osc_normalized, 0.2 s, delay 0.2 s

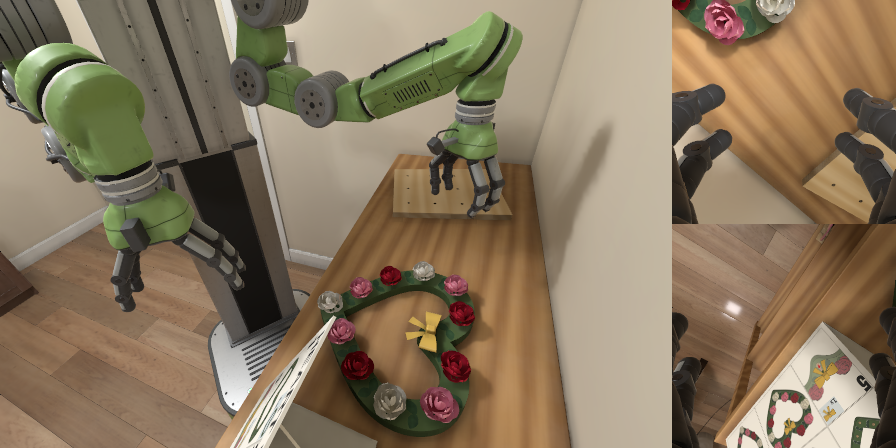R 387 -106 204, 1 1 -100, 31 95 1, 126, tips 18 -74 147, 18 74 147, -18 74 147, -18 -74 147. L 422 396 184, 1 -1 -100, -100 4 -1, 81, tips 18 48 146, 18 -48 147, -18 -48 147, -18 48 147. Base. Camera 773 -41 512, -73 34 -58, 48 87 -8

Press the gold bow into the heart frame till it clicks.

[0.002, 0.002, -0.001, 0.000, 0.000, 0.000, -1.00, 0.000, 0.000, 0.000, 0.000, 0.000, 0.000, 0.000, 0.000, 0.000, 0.000, 0.000, 0.000, -0.002, 0.004, 0.002, 0.000, 0.000, 0.000, -0.28, 0.000, 0.000, 0.000, 0.000, 0.000, 0.000, 0.000, 0.000, 0.000, 0.000, 0.000, 0.000, 0.000, 0.000, 0.000]
